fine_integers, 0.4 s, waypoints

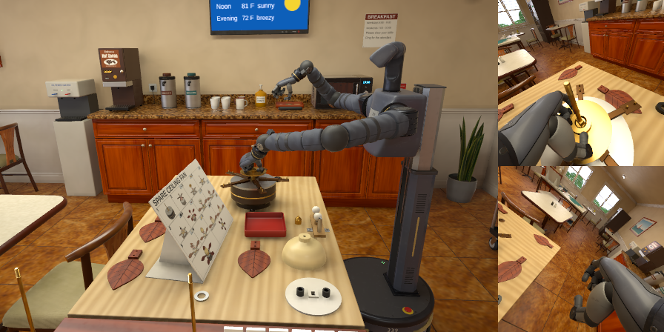R 521 -370 1174, 17 0 -98, 98 0 17, 16, tips 18 25 107, 17 69 108, 7 44 74, -10 40 66, -22 39 60. L 651 81 912, -18 -41 -90, -92 39 1, 23, tips 16 -21 107, 17 -72 108, 7 -45 62, -10 -43 56, -22 -42 51. Base. Camera 568 1567 1437, 7 -95 -32, -100 -7 -1
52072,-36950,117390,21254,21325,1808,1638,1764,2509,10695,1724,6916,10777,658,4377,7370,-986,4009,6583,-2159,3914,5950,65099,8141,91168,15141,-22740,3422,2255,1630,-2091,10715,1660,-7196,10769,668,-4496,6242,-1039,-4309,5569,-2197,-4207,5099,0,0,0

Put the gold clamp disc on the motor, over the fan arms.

52014,-36956,117370,21252,21323,1817,1738,1787,2439,10619,1797,6949,10762,659,4390,7328,-987,4012,6598,-2140,3914,5953,65053,8165,90282,15177,-22792,3467,797,1748,-3543,10241,1874,-5795,10199,668,-4483,6292,-1014,-4257,5584,-2158,-4205,5107,1,-2,-2
